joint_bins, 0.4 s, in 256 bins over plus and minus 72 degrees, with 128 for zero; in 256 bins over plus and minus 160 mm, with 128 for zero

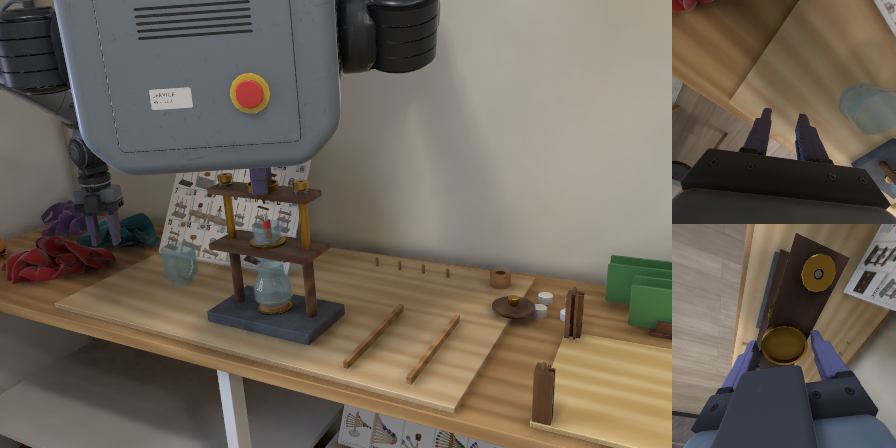R joints 112 8 -109 123 -65 10 113, 315 0 303, 0 0 -100, 100 1 0, 73. L joints 94 50 -126 84 -58 5 -54, 500 400 143, -1 0 -100, 2 -100 0, 35. Torso joints 589. Base. Camera -848 -170 611, 94 3 -33, 1 -100 -7

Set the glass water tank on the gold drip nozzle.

133 133 133 132 125 135 128 198 126 122 131 130 126 126 135 205 128 128 128 128
